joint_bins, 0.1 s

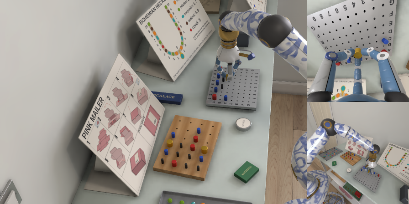R joints 24 45 -46 90 36 60 -107, 356 -416 893, -1 -1 -100, 89 46 -1, 17, tips 0 -17 146, 15 9 146, -13 7 147. Torso joints 497. Camera 642 924 2017, 1 -74 -67, -99 7 -10

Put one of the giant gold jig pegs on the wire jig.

129 130 129 129 130 126 127 4 128 128 128 128 128 128 127 129 128 127
